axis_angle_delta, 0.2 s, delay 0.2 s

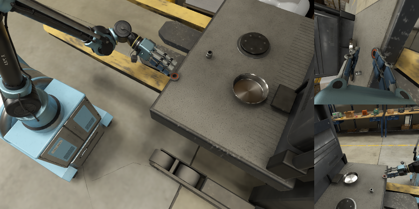R 751 433 60, 91 -3 -40, -40 2 -91, 49. Camera 1011 -63 860, -24 35 -90, 87 48 -5

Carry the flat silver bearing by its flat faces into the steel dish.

position: -2.1 0.1 -1.0; rotation: -0.05 -1.00 0.01 5.8; gripper: 5.1
